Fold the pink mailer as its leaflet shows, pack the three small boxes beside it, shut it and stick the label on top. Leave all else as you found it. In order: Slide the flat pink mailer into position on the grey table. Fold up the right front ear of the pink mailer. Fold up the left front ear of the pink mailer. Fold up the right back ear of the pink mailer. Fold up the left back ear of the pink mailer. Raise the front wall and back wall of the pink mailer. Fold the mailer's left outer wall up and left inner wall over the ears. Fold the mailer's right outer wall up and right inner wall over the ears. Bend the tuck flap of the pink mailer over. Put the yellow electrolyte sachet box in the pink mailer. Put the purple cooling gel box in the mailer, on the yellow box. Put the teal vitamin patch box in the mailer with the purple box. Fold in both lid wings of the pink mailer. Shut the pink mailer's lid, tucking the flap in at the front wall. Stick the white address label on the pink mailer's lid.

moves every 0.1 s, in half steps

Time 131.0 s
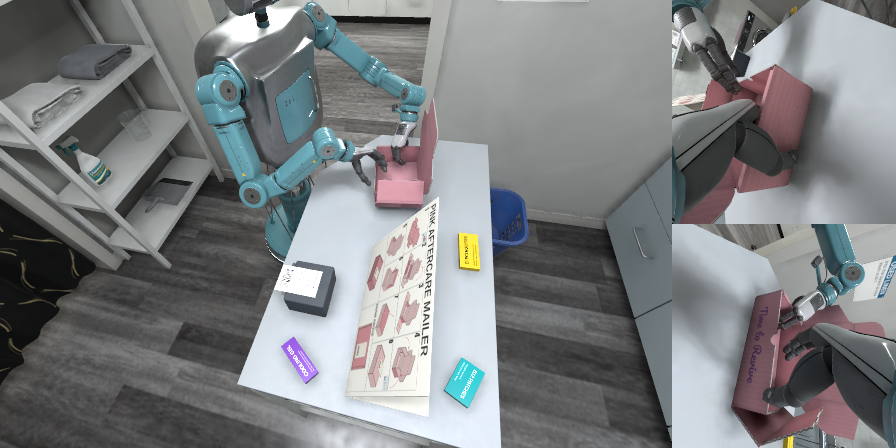C554 R519684433544584467565495575066t515513624i519598624m507591630e424681420 L549704470525596485561496579009t518466622i520443621m504440621e528666558

R499446499501498501500i501489501m500492497e528486492 L496494501t501473489i500513496m500505499
R493454487504492499500i501483501m498490496e510488487 L496490501499500496500t500476490i501516494m500505500
R488468476506486494500i501483501m498491497e489488477 L499488504493496493500i500521492m500505500
R479484464509480492500i501491500m498496498 L498494507490494490500t501477490i500524490m500506499
R478494457513476490500m498498499 L500498508488494487500t502476489m500507498
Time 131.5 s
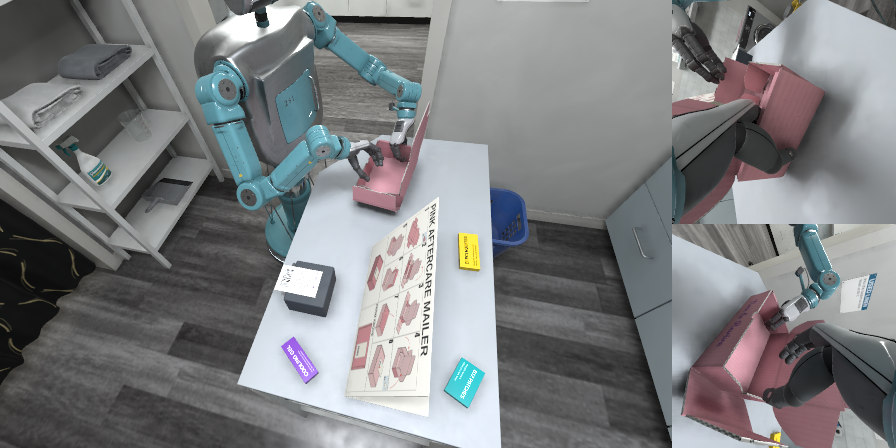C554 R516675428551583478556488582053t515513624i521581626m506581626e424678414 L549702470531593482558497581003t516462622i517443623m504444622e527666562

R478496454514474489500 L498500510486494486500t502480492i503518493m500506498
R478494454516474488500 L498502510486494486500t502483494i502515494m500504499
R478494454514474489500 L498502510486494486500t502479492i501517493m501504498
R480494456512476489500 L498502510486494486500t502475489i499519491m501506497
R488496473509486492500 L499502504492496491500t502472486i498520490m501507496
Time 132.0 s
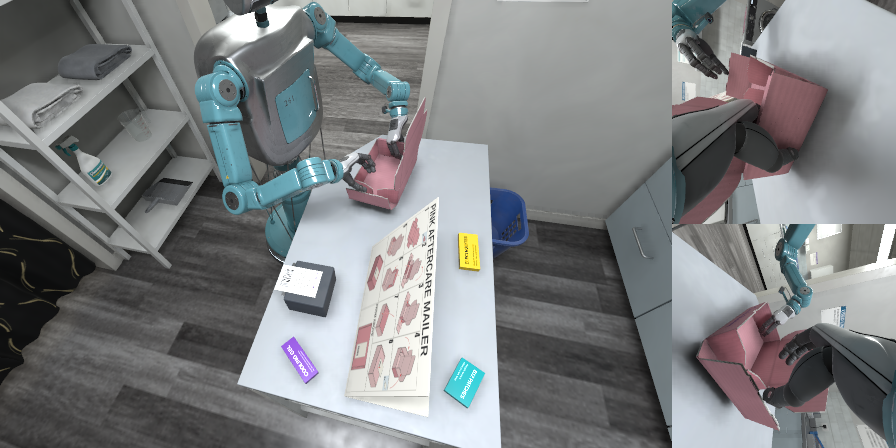C554 R511673416562578501534472590052t515513624i521580626m504580625e416674407 L549701473543586472553500585003t518463623i525445623m505445623e522669571

L499500501497498497500
L500500500t501469485i494520490m500509496
Lt502472488i496520491
R500500500 Lt501479492i498516494m500507498
Lt502479492
